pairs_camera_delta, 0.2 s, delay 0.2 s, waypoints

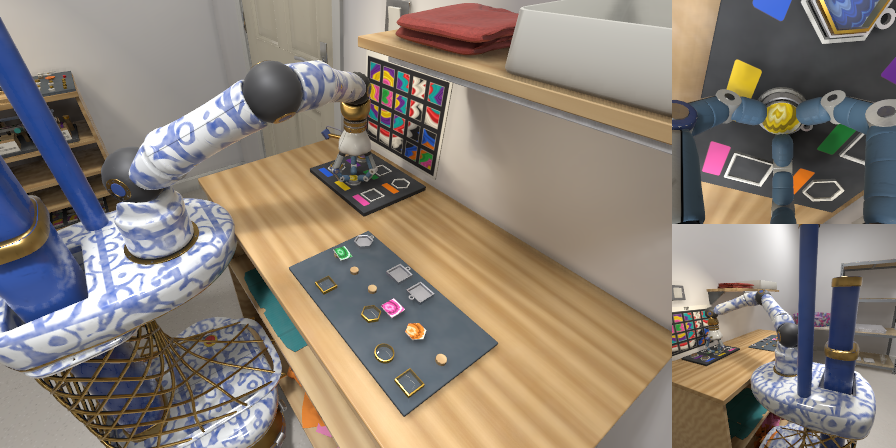R 52 -130 1012, 2 78 63, 88 -32 36, 26, tips 0 -24 133, 18 9 133, -17 9 133. Base. Camera 556, -2 -78 -63

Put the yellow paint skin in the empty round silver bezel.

position x=+0 y=+0 z=+0 rotation rx=-0.6 ry=+0.6 rz=+0.2 grip=+7 thumb thumb_x=+0 thumb_y=-4 thumb_z=+0 index index_x=+4 index_y=+2 index_z=+0 middle middle_x=-4 middle_y=+2 middle_z=+0
